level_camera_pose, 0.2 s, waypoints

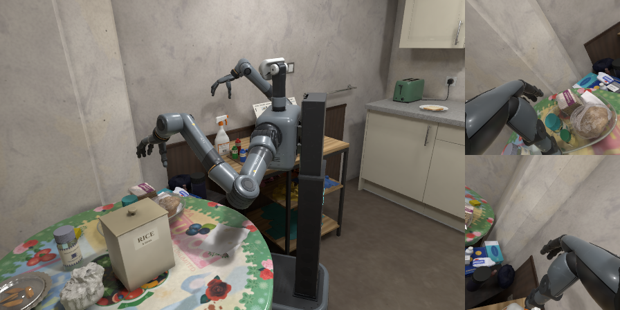R -85 333 1832, -22 97 4, -97 -22 3, 85, tips 16 -5 124, 28 97 125, 6 97 125, -17 98 121. L -336 446 1121, -15 98 12, 76 19 -62, 96, tips 17 13 122, 29 -106 123, 6 -107 125, -18 -107 121. Base. Camera 762, -2 37 93, 100 5 0
R479583708478597504403478503085t500500500i500500500m500500500r500500500 L416612530485598512576519438096t500500500i500500500m500500500r500500500 B500500500

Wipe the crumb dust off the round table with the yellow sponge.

B559498464
